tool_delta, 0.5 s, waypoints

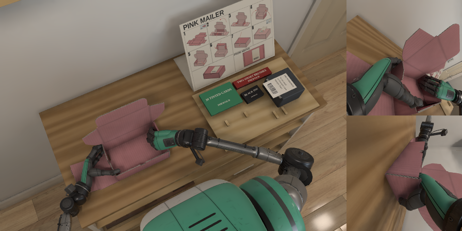R -50 1177 497, -33 67 66, -89 1 -45, 15, tips 15 32 124, 21 63 125, 4 59 126, -13 57 122, -27 57 109. L -216 1153 397, 88 10 46, 47 -7 -88, 96, tips 31 18 119, 22 -115 119, 4 -113 122, -13 -114 117, -26 -104 102. Base. Camera 2004, 1 90 44, 100 -1 0

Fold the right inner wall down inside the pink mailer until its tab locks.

R497498499485500517485t504532486i499485495m500490496r501494497l500500499 L490501502499501501500t484499501i500504501m500502500r500500500l498499500 B500500500
